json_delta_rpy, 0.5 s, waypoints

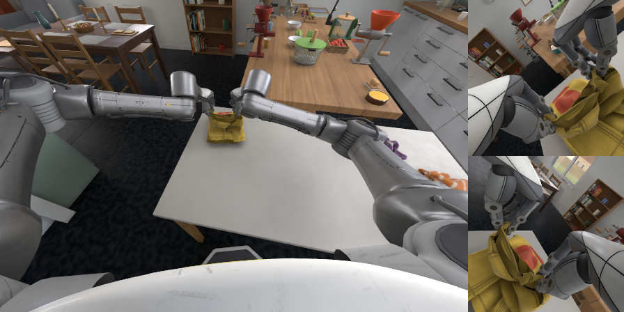R 723 -72 953, 11 0 -99, 94 33 11, 1, tips 17 39 136, 25 56 136, 7 57 137, -11 51 132. L 730 57 954, 11 0 -99, -93 34 -10, 0, tips 17 -43 135, 28 -57 137, 6 -47 133, -11 -51 132. Base. Camera 131 -6 1408, 60 -5 -80, -9 -100 0

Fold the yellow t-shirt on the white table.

{"right": {"position": {"x": 34.9, "y": -6.0, "z": 34.0}, "rotation": {"roll": -0.5, "pitch": -3.8, "yaw": 1.2}, "grip": 0.00, "thumb": {"thumb_x": 3.0, "thumb_y": 26.2, "thumb_z": -10.0}, "index": {"index_x": -3.3, "index_y": -15.5, "index_z": -6.2}, "middle": {"middle_x": -0.7, "middle_y": -9.0, "middle_z": -4.3}, "ring": {"ring_x": 0.0, "ring_y": -0.1, "ring_z": 0.0}}, "left": {"position": {"x": 32.2, "y": -0.3, "z": 33.5}, "rotation": {"roll": 0.1, "pitch": -3.8, "yaw": 0.0}, "thumb": {"thumb_x": 2.7, "thumb_y": -21.3, "thumb_z": -8.4}, "index": {"index_x": -5.7, "index_y": 15.7, "index_z": -6.5}, "middle": {"middle_x": -0.2, "middle_y": 1.7, "middle_z": -0.8}, "ring": {"ring_x": 0.0, "ring_y": 0.1, "ring_z": 0.0}}, "base": {"forward": 0.1, "left": 0.1, "turn_left": 0.0}}
